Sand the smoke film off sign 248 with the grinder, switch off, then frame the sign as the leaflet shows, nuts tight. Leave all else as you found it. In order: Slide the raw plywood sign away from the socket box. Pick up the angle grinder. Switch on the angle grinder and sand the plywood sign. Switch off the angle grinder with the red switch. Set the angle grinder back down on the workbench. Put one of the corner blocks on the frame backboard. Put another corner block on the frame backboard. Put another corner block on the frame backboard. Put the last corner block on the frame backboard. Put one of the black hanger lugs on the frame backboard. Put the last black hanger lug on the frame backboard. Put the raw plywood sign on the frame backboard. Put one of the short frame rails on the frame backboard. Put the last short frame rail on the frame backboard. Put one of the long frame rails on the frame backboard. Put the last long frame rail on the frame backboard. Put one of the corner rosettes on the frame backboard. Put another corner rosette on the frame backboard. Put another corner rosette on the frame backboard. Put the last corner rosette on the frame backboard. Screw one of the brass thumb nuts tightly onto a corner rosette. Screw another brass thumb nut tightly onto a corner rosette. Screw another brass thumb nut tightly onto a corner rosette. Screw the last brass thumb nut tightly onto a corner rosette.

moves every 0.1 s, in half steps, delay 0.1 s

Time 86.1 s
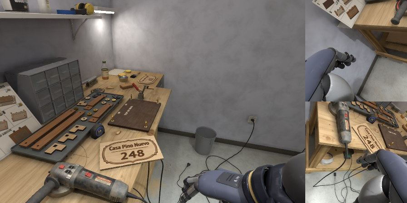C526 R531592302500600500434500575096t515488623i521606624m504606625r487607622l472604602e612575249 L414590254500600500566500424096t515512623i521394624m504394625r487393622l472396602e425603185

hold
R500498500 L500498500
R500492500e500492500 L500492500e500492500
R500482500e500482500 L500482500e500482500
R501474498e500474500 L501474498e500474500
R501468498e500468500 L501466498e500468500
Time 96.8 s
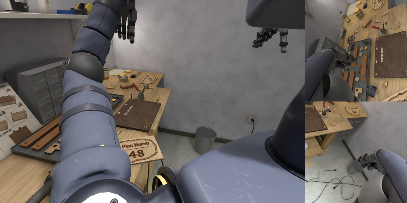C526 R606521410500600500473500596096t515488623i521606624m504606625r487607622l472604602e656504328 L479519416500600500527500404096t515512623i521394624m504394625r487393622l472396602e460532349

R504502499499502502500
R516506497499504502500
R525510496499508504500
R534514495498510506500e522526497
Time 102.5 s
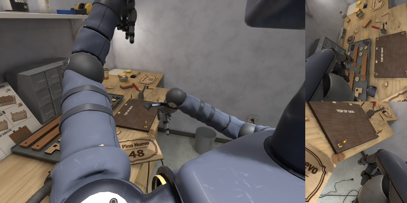C526 R516614417508600504473498596073t515488623i516605624m505549593r489547598l476555602e593597379 L479519416500600500527500404071t515512623i516395624m506457574r490460566l479461560e460532349

Rm501498493r500499491l500500480
Rm500499495l501500496
Rr501500498l501500498 Le495496496
Le483486488
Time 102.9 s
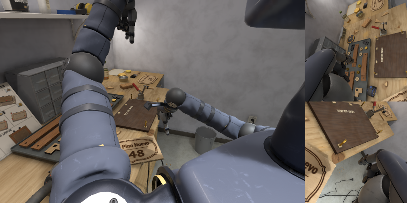C526 R516614417508600504473498596071t515488623i516605624m506543576r490540570l478539562e593597379 L479519416500600500527500404071t515512623i516395624m506457574r490460566l479461560e460532349

Rr500500498 Le477478481
Rr500500498 Le476474479
Le476472477
Rr500500498 Le480472478
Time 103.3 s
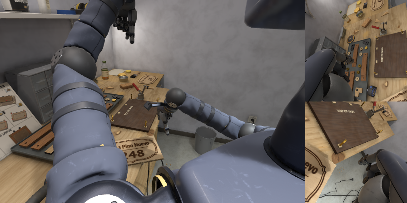C526 R516614417508600504473498596071t515488623i516606624m506543574r490540568l479539560e593597379 L479519416500600500527500404071t515512623i516395624m506457574r490460566l479461560e455528346

Le483472477
Rr500501499 Le486474478
hold
hold
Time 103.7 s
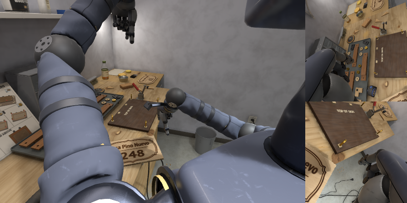C526 R516614417508600504473498596071t515488623i516606624m506543574r490540566l479539560e593597379 L479519416500600500527500404071t515512623i515394624m506457574r490460566l479461560e452522341

hold
R500528500t500502501i500498501 L493522495t500498501i500502501
R500558500t500510502i500490502 L484546490t500490501i500510501
R500570500t500512501i500488501 L473572486499500502500t500488501i500512501
